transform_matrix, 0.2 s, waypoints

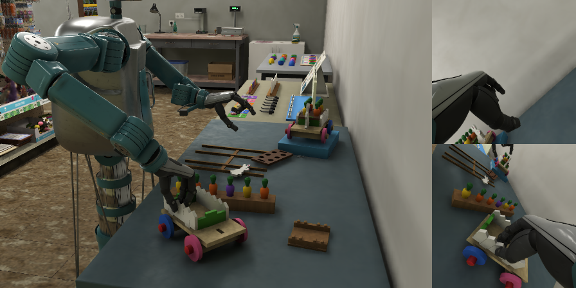R 253 -552 941, 3 0 -100, 87 49 3, 2, tips 15 37 124, 26 52 125, 9 54 125. L 452 -161 1041, 67 -24 -70, -66 25 -71, 43, tips 15 -7 124, 15 -86 126, 6 -43 74. Base. Camera 285 -1472 1403, 6 95 -32, 100 -6 0
right matrix: -0.486 0.873 0.034 0.253 0.874 0.486 0.001 -0.552 -0.015 0.030 -0.999 0.941; gripper: 0.002; thumb: 0.015 0.037 0.124; index: 0.026 0.052 0.125; middle: 0.009 0.054 0.125
left matrix: -0.343 -0.659 0.669 0.452 -0.939 0.246 -0.239 -0.161 -0.006 -0.711 -0.703 1.041; gripper: 0.043; thumb: 0.015 -0.007 0.124; index: 0.015 -0.086 0.126; middle: 0.006 -0.043 0.074
base: 0.000 0.000 0.000

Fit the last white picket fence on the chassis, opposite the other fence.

right matrix: -0.486 0.873 0.033 0.253 0.874 0.487 -0.003 -0.552 -0.019 0.027 -0.999 0.932; gripper: 0.000; thumb: 0.017 0.068 0.109; index: 0.020 0.039 0.118; middle: 0.005 0.039 0.116
left matrix: -0.343 -0.659 0.669 0.452 -0.939 0.245 -0.239 -0.162 -0.006 -0.711 -0.704 1.041; thumb: 0.015 -0.008 0.124
